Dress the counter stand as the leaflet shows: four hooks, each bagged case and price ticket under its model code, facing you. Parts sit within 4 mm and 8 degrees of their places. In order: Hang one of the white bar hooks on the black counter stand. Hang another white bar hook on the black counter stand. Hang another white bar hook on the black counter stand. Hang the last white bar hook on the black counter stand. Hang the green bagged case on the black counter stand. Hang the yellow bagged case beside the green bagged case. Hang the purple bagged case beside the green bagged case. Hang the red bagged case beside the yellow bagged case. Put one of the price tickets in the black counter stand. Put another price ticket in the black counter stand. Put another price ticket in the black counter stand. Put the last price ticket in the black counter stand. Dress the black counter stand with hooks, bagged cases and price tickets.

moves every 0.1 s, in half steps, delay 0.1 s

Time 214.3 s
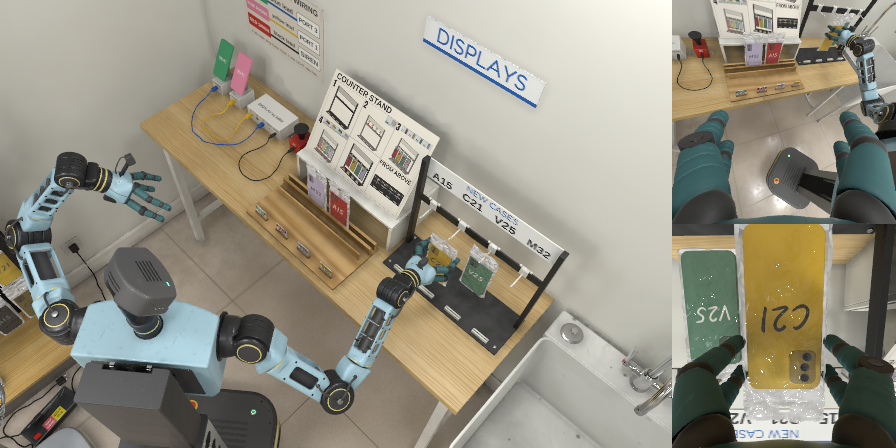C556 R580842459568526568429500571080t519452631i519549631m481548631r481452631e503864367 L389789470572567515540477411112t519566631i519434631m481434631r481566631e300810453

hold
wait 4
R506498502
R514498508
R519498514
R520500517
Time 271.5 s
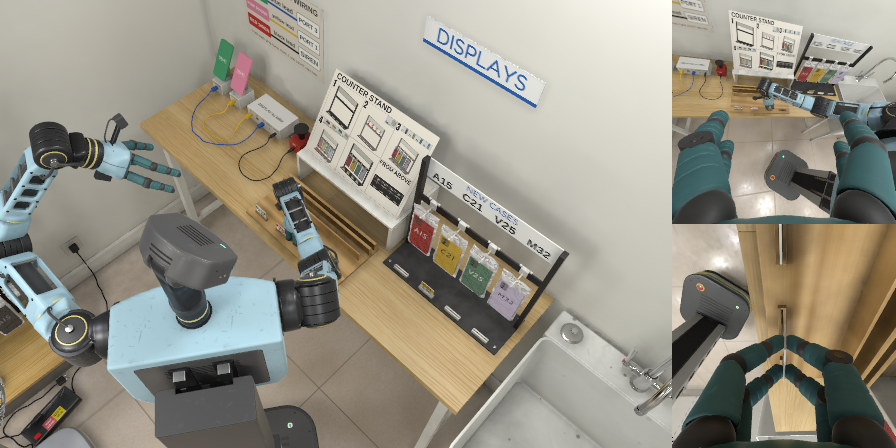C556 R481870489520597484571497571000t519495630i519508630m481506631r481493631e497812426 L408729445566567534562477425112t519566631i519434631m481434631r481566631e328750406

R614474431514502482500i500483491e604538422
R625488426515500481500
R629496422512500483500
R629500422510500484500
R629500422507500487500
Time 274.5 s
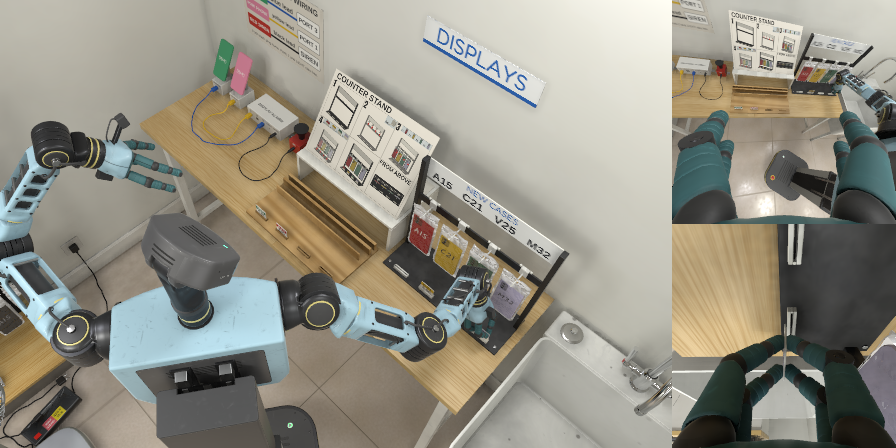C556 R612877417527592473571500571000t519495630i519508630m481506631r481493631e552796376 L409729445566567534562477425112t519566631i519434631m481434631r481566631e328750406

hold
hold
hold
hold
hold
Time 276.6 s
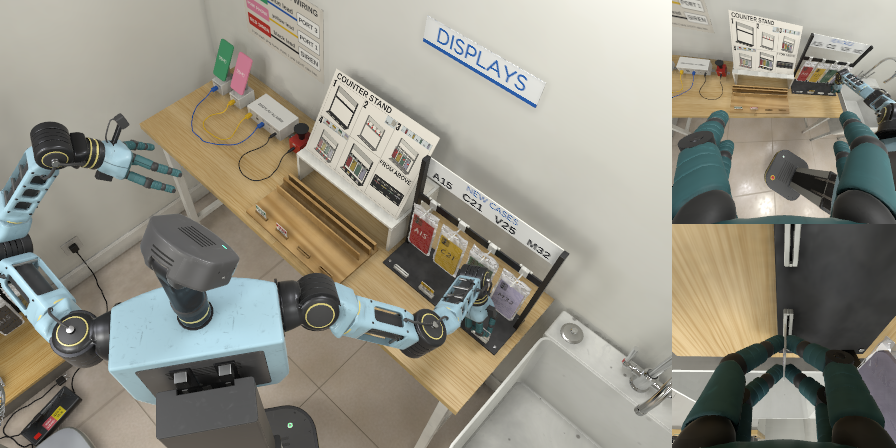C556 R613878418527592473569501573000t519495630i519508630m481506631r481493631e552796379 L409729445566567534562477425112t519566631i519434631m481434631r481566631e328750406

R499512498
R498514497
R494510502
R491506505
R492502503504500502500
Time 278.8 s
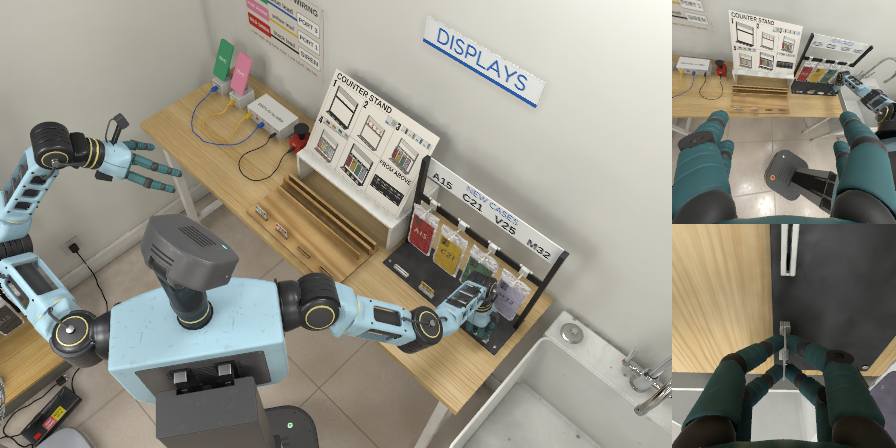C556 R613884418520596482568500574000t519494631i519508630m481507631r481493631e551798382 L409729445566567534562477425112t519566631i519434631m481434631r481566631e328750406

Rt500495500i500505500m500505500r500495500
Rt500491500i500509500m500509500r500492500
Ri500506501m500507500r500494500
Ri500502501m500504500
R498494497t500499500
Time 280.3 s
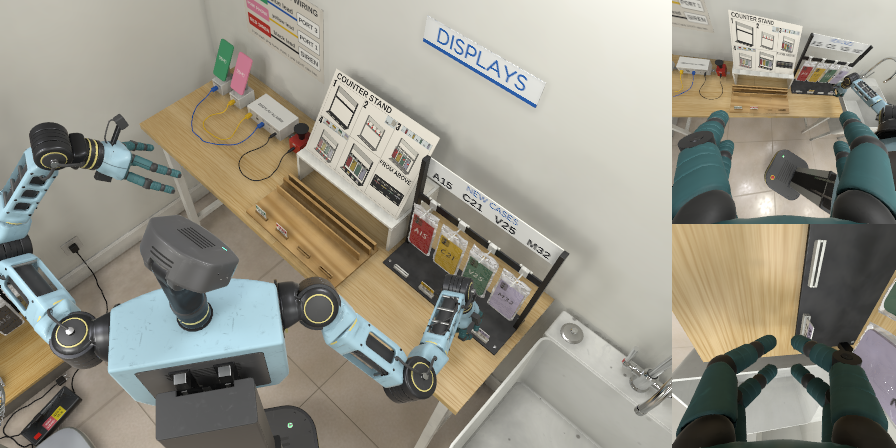C556 R594863414530595493567484573014t519485631i519515631m481515631r481484631e543799351 L408729445566567534562477425112t519566631i519434631m481434631r481566631e328750406

R459474512
hold
R492494499
hold
R496498498
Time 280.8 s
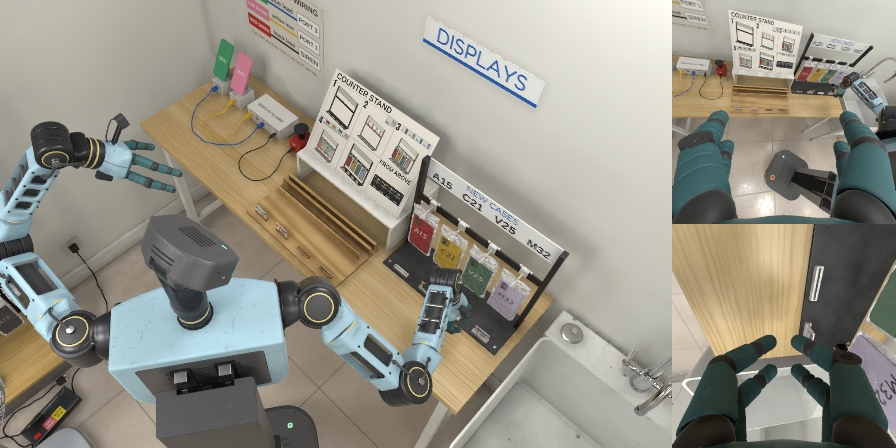C556 R590860415530595492567485573014t519485631i519515631m481515631r481484631e542799350 L409729445566567534562477425112t519566631i519434631m481434631r481566631e328750406

hold
hold
hold
R500500500
hold
hold
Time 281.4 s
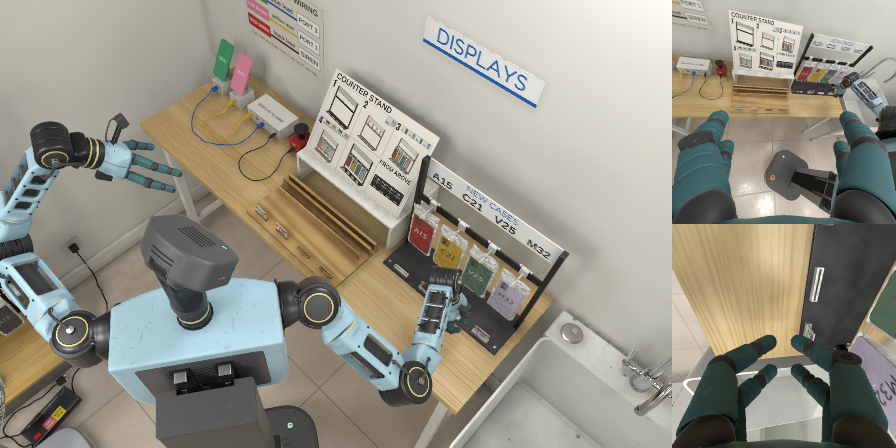C556 R589860416530595492567485573014t519485631i519515631m481515631r481484631e542799350 L409729445566567534562477425112t519566631i519434631m481434631r481566631e328750406

hold
hold
B506503498
B517507494
B529512490
B539516486
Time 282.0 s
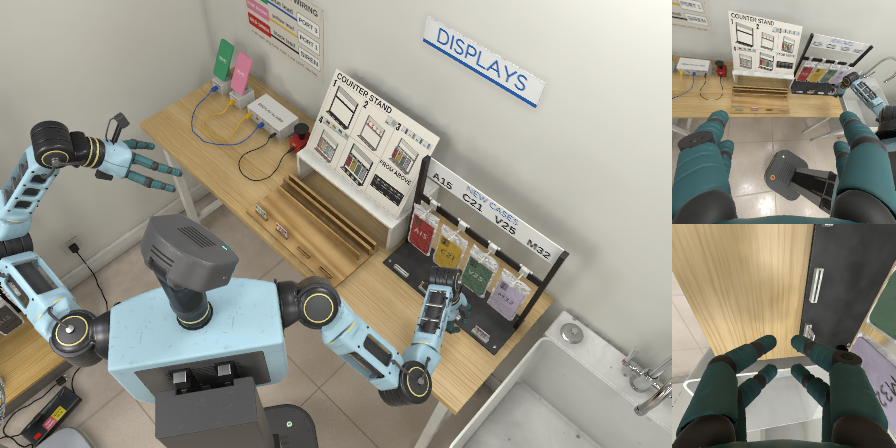C556 R589861416530595492568485572014t519485631i519515631m481515631r481484631e540799352 L409728446566567534562478424112t519566631i519434631m481434631r481566631e326750409

B548519483
B554522481
B557523481
B556523480
B553521481
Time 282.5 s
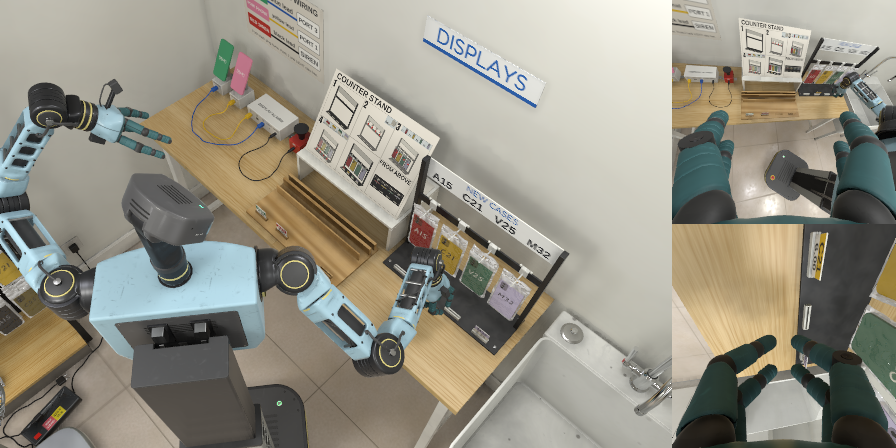C556 R576860433529595490572485568014t519485631i519515631m481515631r481484631e523799373 L398729475568567529557477421112t519566631i519434631m481434631r481566631e314750445

B547519483
B538515487
B527511491
B515506495
hold
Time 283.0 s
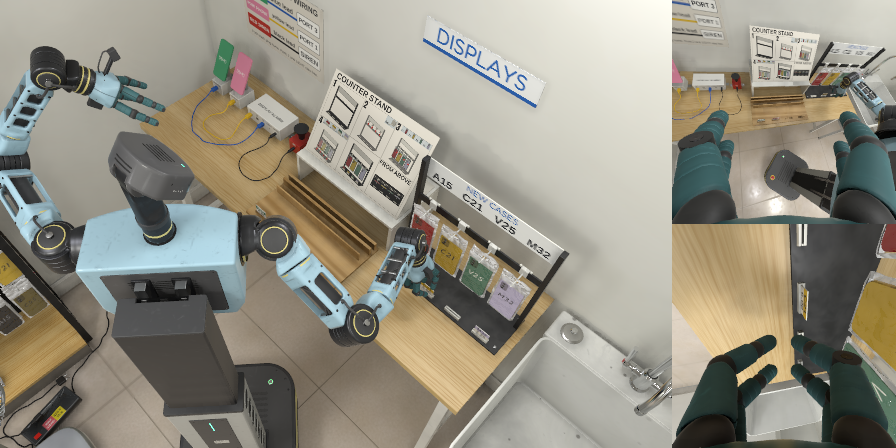C556 R569860444529595488575485564014t519485631i519515631m481515631r481484631e514799384 L393729495569567526553477418112t519566631i519434631m481434631r481566631e308750465

hold
hold
hold
hold
hold
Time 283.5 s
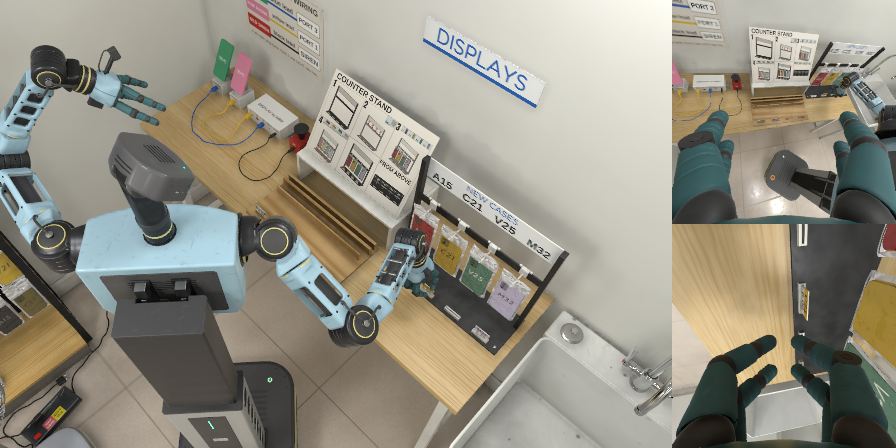C556 R569861443529595489576485564014t519485631i519515631m481515631r481484631e514799385 L394728494569567526552478418112t519566631i519434631m481434631r481566631e308750466

hold
hold
hold
hold
hold
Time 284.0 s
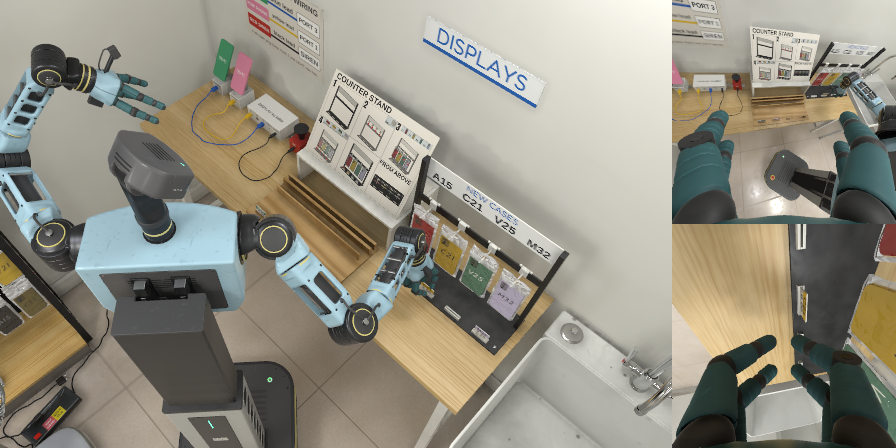C556 R569861444529595489575485564014t519485631i519515631m481515631r481484631e514799385 L394729495569567526552477418112t519566631i519434631m481434631r481566631e308750466

hold
hold
R479500507501500499500
R456502516504498499500
R422506533508496497500
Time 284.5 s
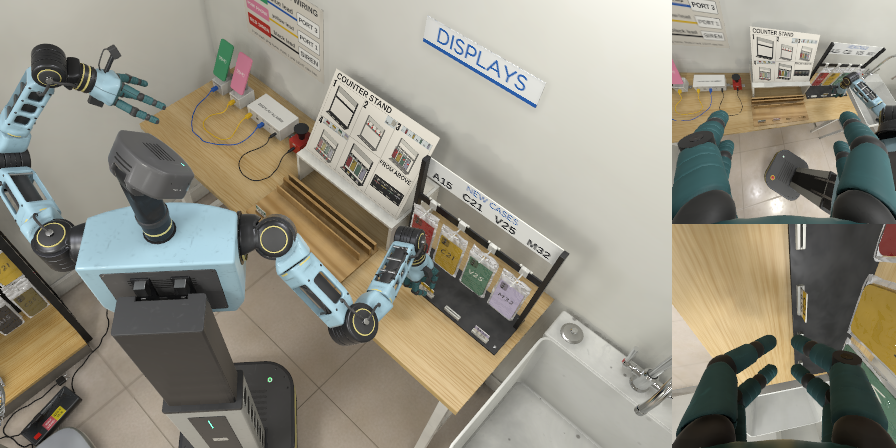C556 R568861445529595489575484564014t519485631i519515631m481515631r481484631e513800385 L394729495569567526552477418112t519566631i519434631m481434631r481566631e308750467

R395510543510494496500
R378512554511494497500
R370512557511494497500
R369512561510494499500e480526509
R369512561510494499500e484528518
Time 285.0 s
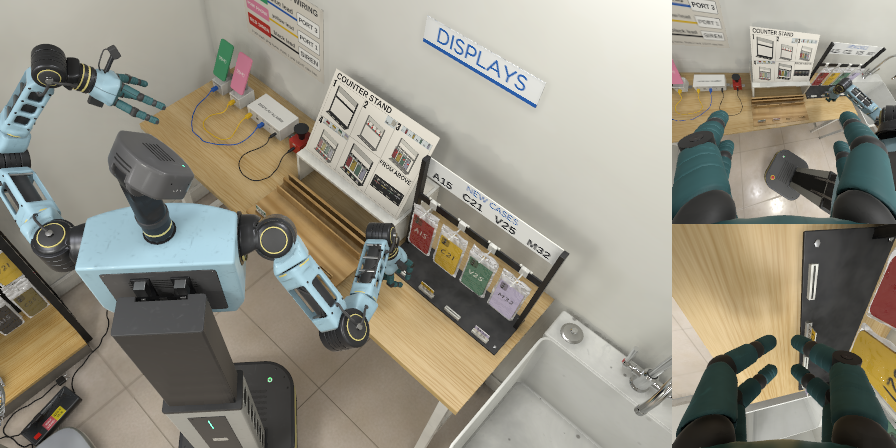C556 R549863454532595495573479565014t519485631i519515631m481515631r481484631e508803384 L393729495569567526552477418112t519566631i519434631m481434631r481566631e308750467

R370512562507494501500e489532531
R371510564506496503500e490538544
R373508568504496504500
R374506569503496506500
R374506572500496506500
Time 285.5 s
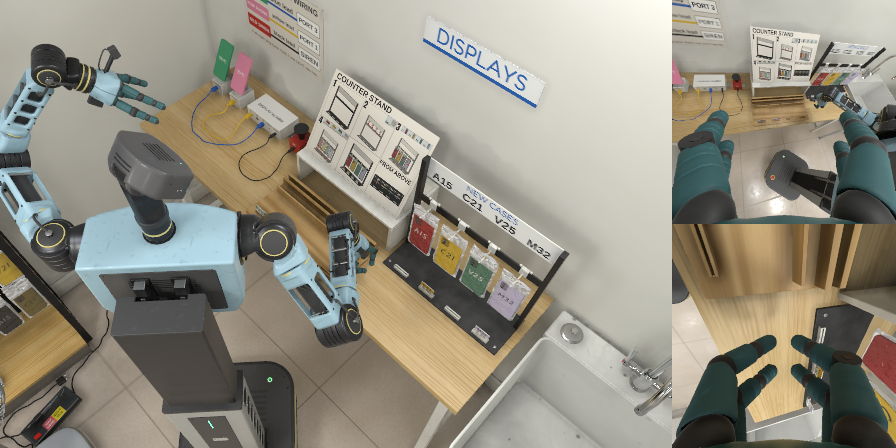C556 R523865467533595501570475567014t519485631i519515631m481515631r481484631e506810390 L393729495569567526552477418112t519566631i519434631m481434631r481566631e308750467

R377506572497496508500
R377504575496498510500
R378504576494498511500
R378502579492498511500
R380502581490500513500
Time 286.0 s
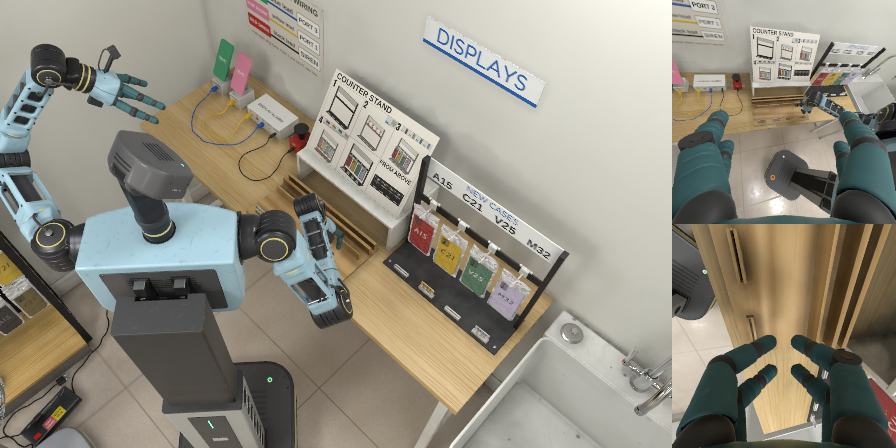C556 R498867483528596500570480568014t519485631i519515631m481515631r481484631e500821409 L393729495569567526552477418112t519566631i519434631m481434631r481566631e308750467

R381500582489500514500
R381500582489500514500
R381500582489498514500
R386502578489498514500
R402520567490500513500
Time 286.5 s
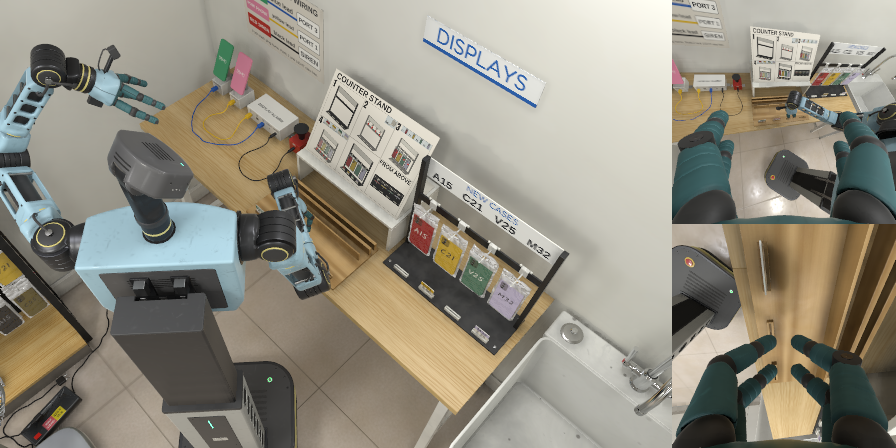C556 R474867500520598491571492570014t519485631i519515631m481515631r481484631e486826432 L393729495569567526553477418112t519566631i519434631m481434631r481566631e308750466

R427540551493500510500
R455544531
R479536513500500506500
hold
R500510497
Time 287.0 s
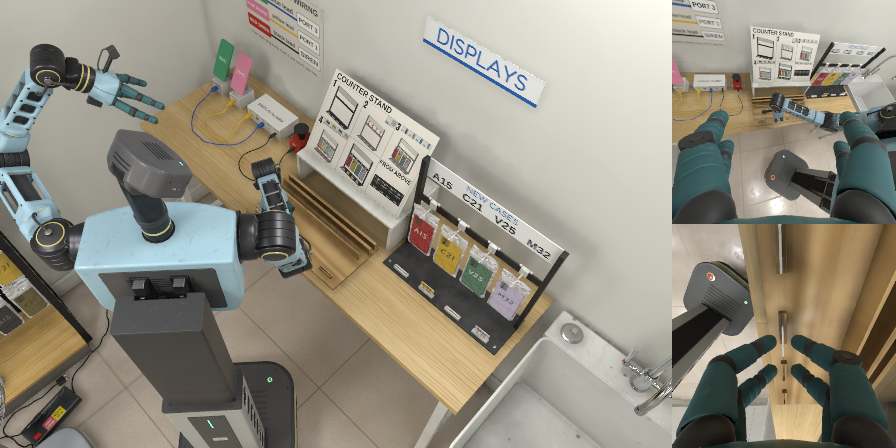C556 R459873510515598486571500570014t519485631i519515631m481515631r481484631e475825445 L393729496569567526552477418112t519566631i519434631m481434631r481566631e308750466

hold
hold
hold
hold
hold
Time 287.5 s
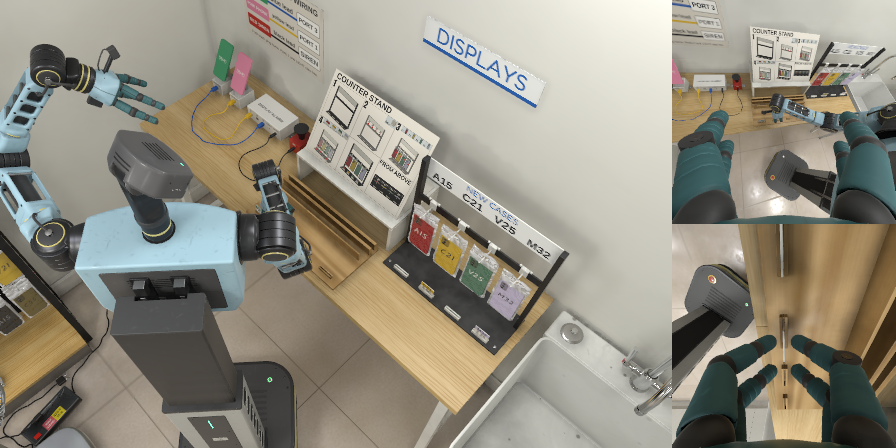C556 R459875510513598486571500570014t519485631i519515631m481515631r481484631e475825444 L393729495569567526552477418112t519566631i519434631m481434631r481566631e308750466

R503500497
R504500496
hold
hold
hold
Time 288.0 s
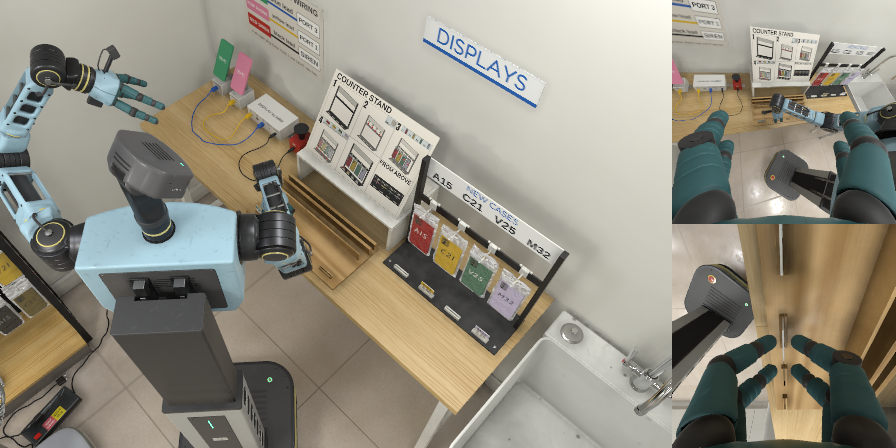C556 R460875510513598486571500570014t519485631i519515631m481515631r481484631e476825444 L393729495569567526552477418112t519566631i519434631m481434631r481566631e308750466

R501498499
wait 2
R500514497
R500530494
R500544494
R501544496
R500532497
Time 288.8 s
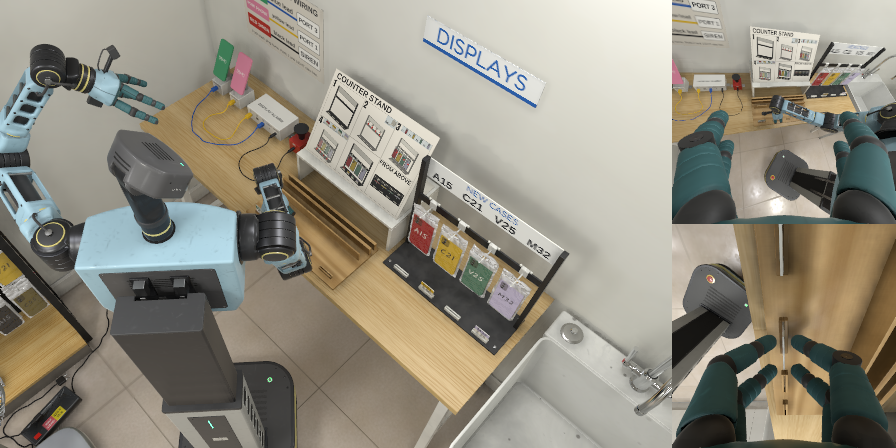C556 R460880509513598486571500570014t519485631i519515631m481515631r481484631e475825444 L393729495569567526552477418112t519566631i519434631m481434631r481566631e308750466

hold
hold
Rt500504500i500495500m500495500r500504500
hold
Rt500504500i500495500m500495500r500504500
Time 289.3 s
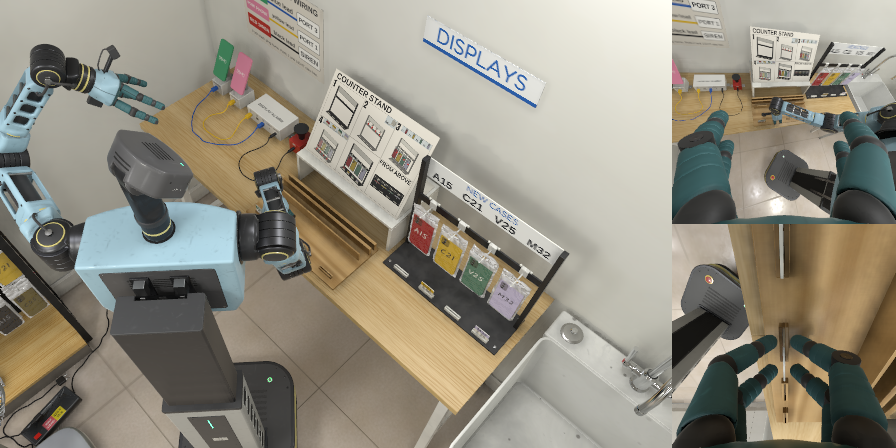C556 R460883509513598486571500570010t519487631i519513631m481514631r481486631e475825444 L393729495569567526552477418112t519566631i519434631m481434631r481566631e308750466

Rt500504500i500495500m500494500r500504500
Rt500504500i500495500m500495500r500504500
Rt500504500i500495500m500494500r500504500
R501496499t500504500i500496500r500504500
R501478499t500501500i500498499m500498499r500501500
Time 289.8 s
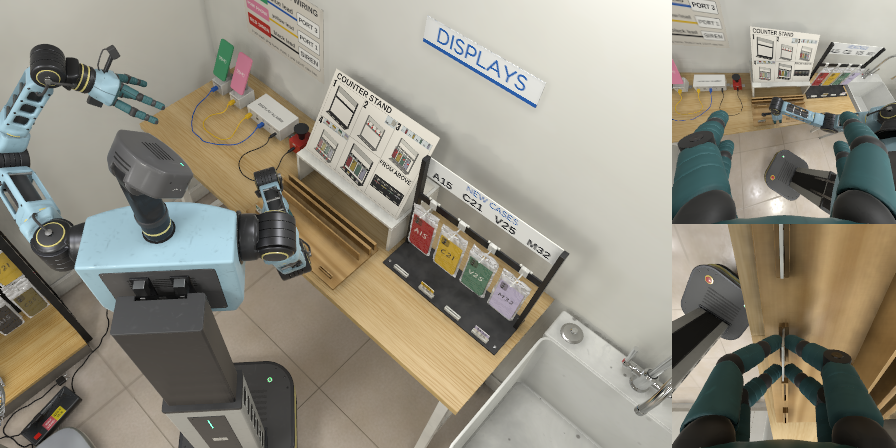C556 R460883509513598486571500570000t519492631i519507632m481507632r481491631e475825444 L393729495569567526552477418112t519566631i519434631m481434631r481566631e308750466

R503454497t500505497i500491495m500491495r500508496
R510426490501500499500t500509495i500484491m500484491r500515492
R527412479503500497500t500512493i500481489m500481489r500519490e528500489
R557424458506500492500t500512494i500482490
R588446438508500489500
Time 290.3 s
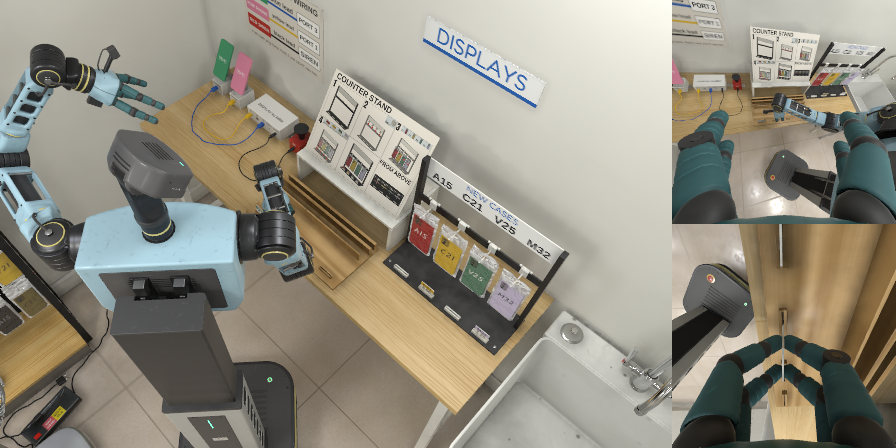C556 R462871508514598488571499570000t519493630i519506630m481505631r481492630e477825442 L393729495569567526552477418112t519566631i519434631m481434631r481566631e308750466

R609472422510500487500
R619488415511500486500
R622496412511500486500
R622498412511500486500
R624498415510500484500
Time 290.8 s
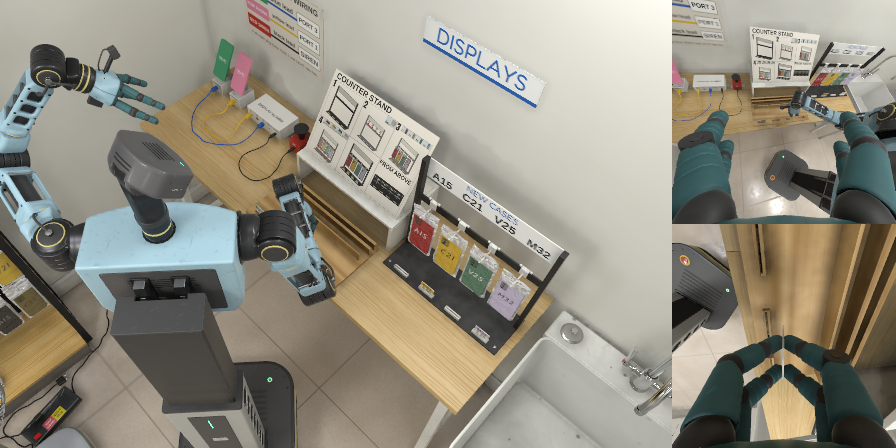C556 R483866493522598496571487569000t519493630i519506630m481505631r481493630e491825425 L393729495569567526552477418112t519566631i519434631m481434631r481566631e308750466

R626500419508500486500
R627500424506500486500
R630500429503500489500
R634500436500500492500
R636502443496500493500e540452443
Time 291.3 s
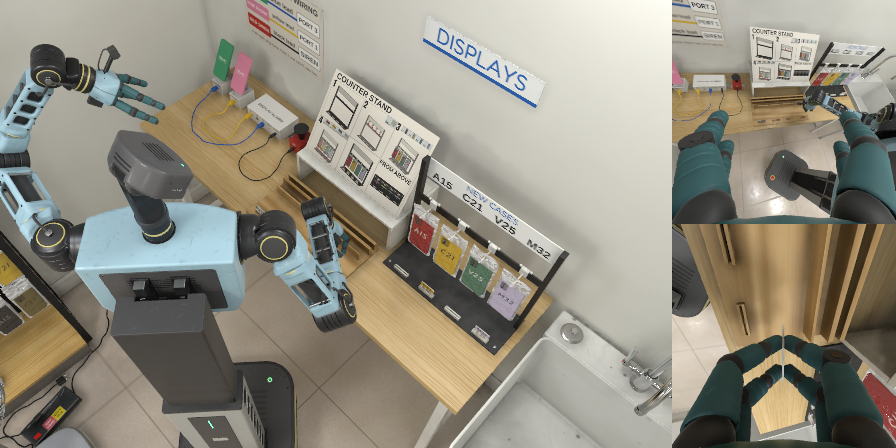C556 R509867477530596501569478569000t519493630i519506630m481505631r481493630e503817403 L393729495569567526552477418112t519566631i519434631m481434631r481566631e308750466

R639504452492502494500e538458465
R641506460487502496500
R643508473483502500500
R641514486477502503500
R624530506475502509500
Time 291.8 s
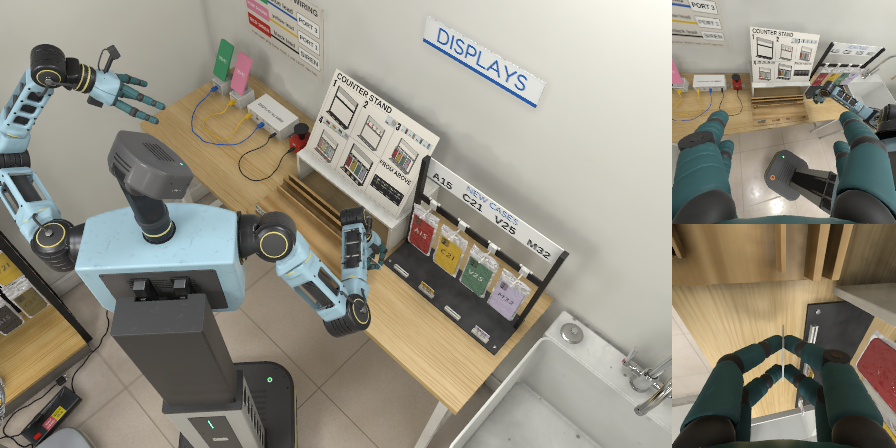C556 R537868469531595494570482570000t519493630i519506630m481505631r481493630e511809396 L393729495569567526552477418112t519566631i519434631m481434631r481566631e308750466

R602544520476502513500
R571544525482502513500
R544536521487500510500
R523522514492500506500
R508512508
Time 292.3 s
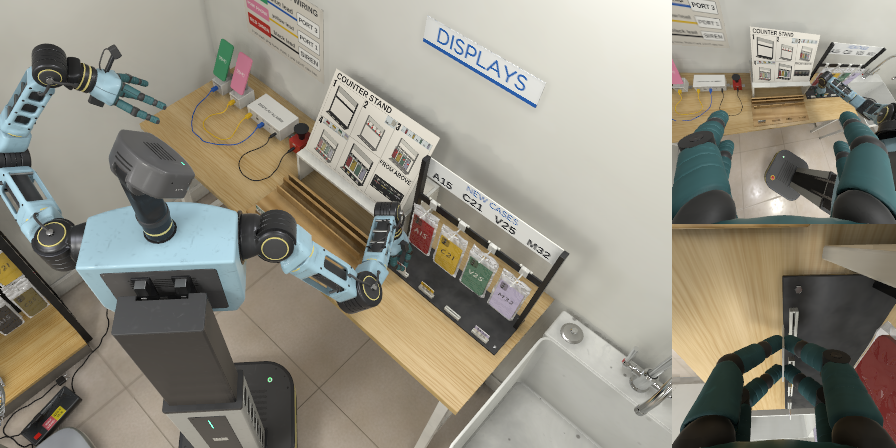C556 R555876472523595479571498570000t519493630i519506630m481505631r481493630e518808411 L394729496569567526552477418112t519566631i519434631m481434631r481566631e308750466

R503504503499500501500
hold
R499500499
hold
hold
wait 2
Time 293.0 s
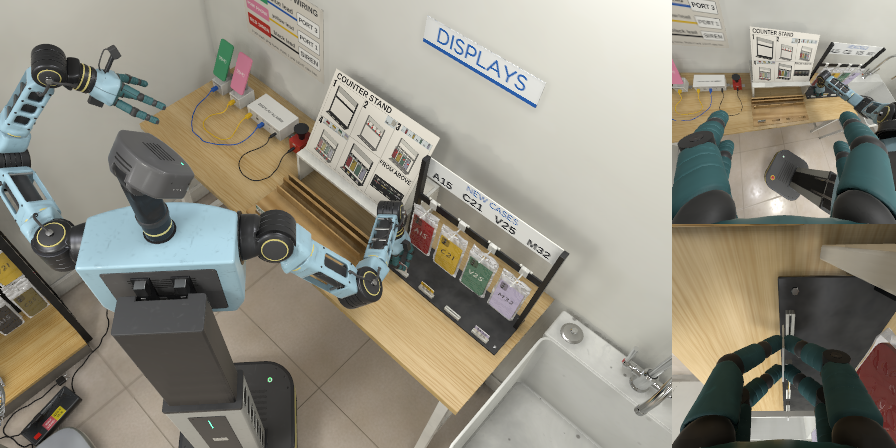C556 R556877473522595478571500570000t519493630i519506630m481505631r481493630e518808414 L394729495569567526552477418112t519566631i519434631m481434631r481566631e308750466

R496498499
hold
R496498499
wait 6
R504500504500498500500
R511504511500496500500
R511508511
